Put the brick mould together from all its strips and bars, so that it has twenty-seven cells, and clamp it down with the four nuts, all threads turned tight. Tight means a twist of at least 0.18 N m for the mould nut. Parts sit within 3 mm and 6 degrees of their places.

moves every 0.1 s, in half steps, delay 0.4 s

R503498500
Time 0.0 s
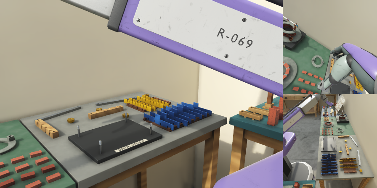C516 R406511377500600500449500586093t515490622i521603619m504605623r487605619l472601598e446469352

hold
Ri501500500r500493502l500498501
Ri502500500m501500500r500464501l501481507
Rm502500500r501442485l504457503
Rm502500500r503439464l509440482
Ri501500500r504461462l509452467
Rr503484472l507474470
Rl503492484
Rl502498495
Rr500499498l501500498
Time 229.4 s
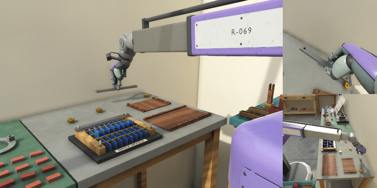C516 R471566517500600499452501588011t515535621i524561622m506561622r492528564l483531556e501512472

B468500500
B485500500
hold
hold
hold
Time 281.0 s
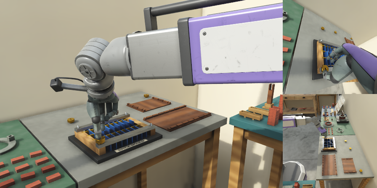C516 R470565400500600500487500599035t515523622i524573623m506572623r491531578l482532570e499512360

R448498586502460501500
R448498586500460503500
R451498585500460503500
R449498587500460503500
R448498586500460503500
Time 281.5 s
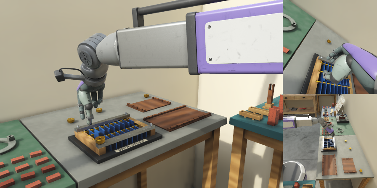C516 R457564420501600500457501590035t515523622i524572623m506573623r491531578l482532570e493511379

R448498586500460503500
R451500585502460501500
R455512576502464501500
R462530567499470502500
R475540544499480502500
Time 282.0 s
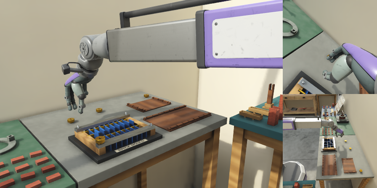C516 R444564442501600499428501569035t515523622i524572623m506573623r491531578l482532570e486511406

R491538518
R502524501
R501510498
R503502500
hold
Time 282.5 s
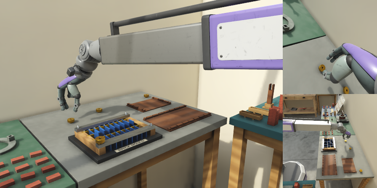C516 R434570458501600499413501549035t515523622i524572623m506573623r491531578l482532570e477516430

R503498500
hold
Ri499501500m500499500
R503510500t500504500i499497500m500496500
R503526500t500507500i500494500m500495500
R503532500502498501500t500509500i500490500m500495500
R503528500t500503500i500496500m500495500
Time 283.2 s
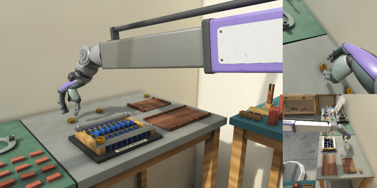C516 R434573459500600500413500549035t515523622i524572623m506573623r491531578l482532570e477520430

R503518500t500503500i500496500m500495500
Rt501502499m500499499r500500499
Rt501508497i499495499m500498498r500499496l501499498
Rt501510497m500497498l502499496
Ri499494499m500495499r500499496
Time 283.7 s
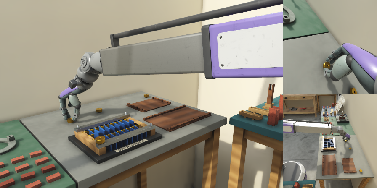C516 R434579459500600500412500548021t515530622i524565623m506567623r491531578l482532570e477525430

Rt501509498r500499496l502500496
Rr500499496l501499496
Rr500499496l501499496
R503484500m500497499r500499496l501499496
R503466500t501510497r500499496l501500496
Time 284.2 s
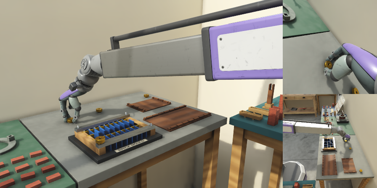C516 R434581459500600500412500548019t515531621i524565623m506565622r491531575l483531566e477526430

R503444500r500499496
R503426500r500499496l500500498
R503428500t502510497r500500496l500500498
R501448498t502511497m500496499r500500496l500501499
R501470498t502513496i499494499
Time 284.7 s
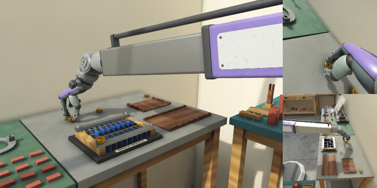C516 R434578459500600500412500548019t515530622i524564623m506564623r492529570l484530560e478524430

R503484500t502515495i499493498m500495498r500500497
Rm500494498
Rt502514495i499492498
hold
hold
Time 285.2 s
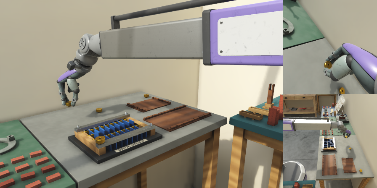C516 R434564458500600500412500548018t515531622i524564623m506564623r492528565l483531557e478512430

R511496496500494500500
R522496491500486500500
R536496485500478500500
R547498478499470502500
R555498477499464502500t502508497i499493498m500496498
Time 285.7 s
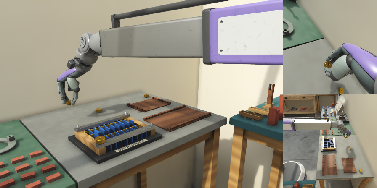C516 R434564459500600500412500548018t515532621i524565623m506565623r492528564l483531556e478511430

R558498476500462500500t502509497
R559496475500462500500t502511497m500495498
R559496475498460499500t501514496i498492499
R559498475498460499500m499495498
R558498476500462500500m499494498
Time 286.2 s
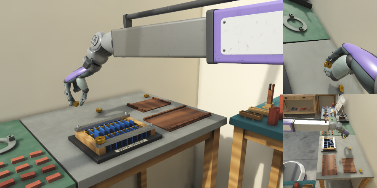C516 R443564454499600500404499528018t515531621i524564623m506565623r492528564l483531556e488511431

R559498475500462500500
R559498475498462499500t502514495
R559498475498460499500
R559498475498460499500
R559496475498462499500
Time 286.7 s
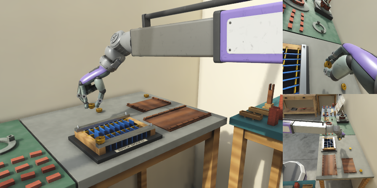C516 R457563448499600501400499493018t515531622i524564623m506564622r492528564l483531556e501511433

R558496476498462499500
R559498475498460499500
R559498475498460499500
R558498473498462499500
R559498475498462499500
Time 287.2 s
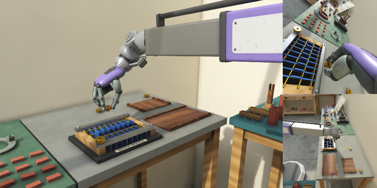C516 R471564442499600500407499463018t515531622i524564623m506564622r492528564l483531556e510511435

R561498476498460499500
R559498475501460498500
R558498473501462498500
R558498473500462497500
R555500477498464499500
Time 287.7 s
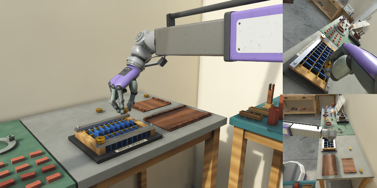C516 R485563435499600500425499433018t515531622i524564623m506564622r492528564l483531556e518511435

R550502480498468499500
R536512485500476497500
R522520491500486497500
R508516496t502512496i499493498m500497499
R504506498t502509497i499494499
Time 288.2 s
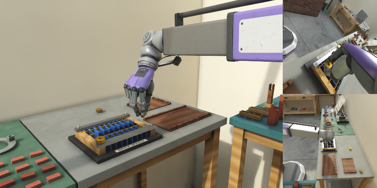C516 R501563428499600500455499410018t515531622i524564623m506564622r492528564l483531557e523511433

R503500500m500498499
hold
Rt501510497
hold
hold
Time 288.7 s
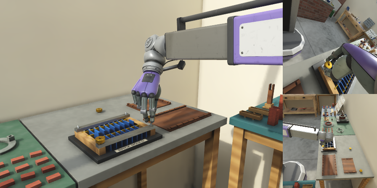C516 R506567426500600499466499406018t515531622i524564623m506564623r492528564l483531557e524514432

R501498498500496500500
R501500498500492500500
R501504498502492501500
R503506500502494501500
R503508500
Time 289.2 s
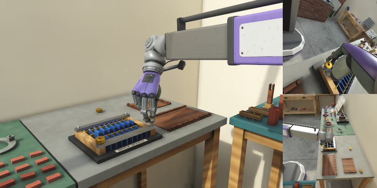C516 R506567426500600499466499406019t514531622i524564623m506565622r492528564l483531557e525514432

R501508498
hold
R503502500t502511496m500497499
Rt502513496i499493498m500496499
hold
